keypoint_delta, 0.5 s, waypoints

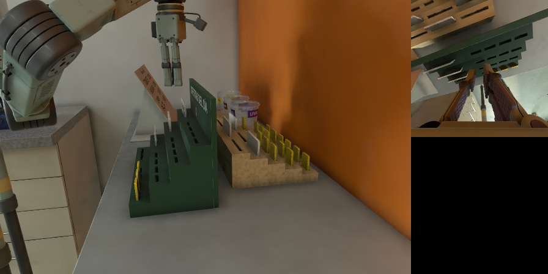R -81 85 776, -1 100 0, -18 0 -98, 16. Base. Camera 359, -1 30 95, 100 4 0

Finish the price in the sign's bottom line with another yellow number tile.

R578483538480501496524501502 B500500500
